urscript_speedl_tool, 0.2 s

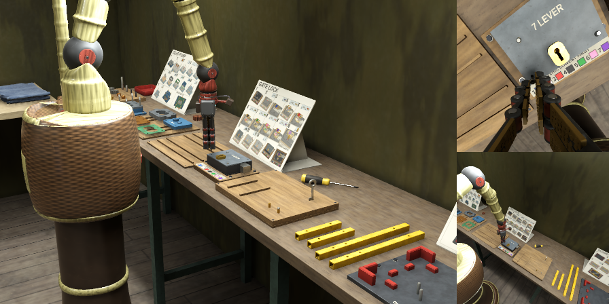R -78 707 2119, 0 100 -1, -3 -1 -100, 7. Base. Camera 801, 0 33 94, 100 1 0

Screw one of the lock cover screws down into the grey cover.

speedl(in_tool([-0.002, -0.007, 0.030, -0.03, 0.00, -0.05]), a=5)
rq_move(255)
set_base([0.000, 0.000, 0.00])
